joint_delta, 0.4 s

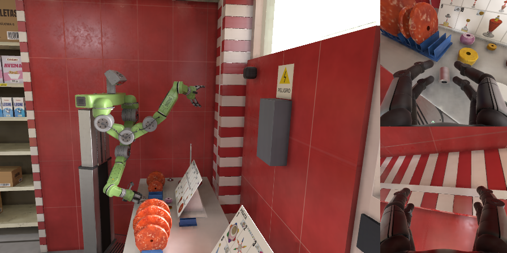R joints -19 56 50 43 72 -98 9, 647 177 773, 44 86 -26, 12 23 97, 126, tips 18 -74 147, 18 74 147, -18 74 147, -18 -74 147. L joints -84 19 26 15 5 -130 -85, 277 -82 42, 59 63 -50, 73 -68 0, 39, tips 19 28 147, 18 -28 147, -18 -27 147, -18 28 147. Torso joints 764. Base. Camera 919 -1637 864, -18 97 -17, 98 19 1

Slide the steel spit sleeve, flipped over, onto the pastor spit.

Rt500500500i500500500m500500500r500500500 L506526458498481529491501t500500500i500500500m500500500r500500500 B500500500
